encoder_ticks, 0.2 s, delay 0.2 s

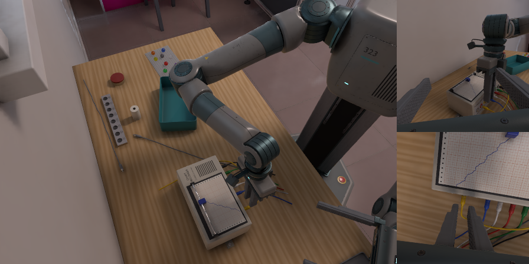R joints 71 38 -75 115 -105 92 105, 557 -141 104, 8 11 -99, -51 -85 -13, 19. L joints 34 1 6 108 79 -97 144, 616 31 287, 17 -97 -16, -98 -18 6, 128. Torso joints 693. Base. Camera 892 -102 948, -44 -32 -84, -57 82 -1
2851,2482,1196,3357,848,3090,3240,19,2431,2057,2118,3275,2946,949,3689,128,693,0,0,2048

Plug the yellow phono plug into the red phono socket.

3002,2401,1113,3514,855,3240,3476,19,2430,2057,2118,3275,2946,949,3687,128,694,0,0,2048
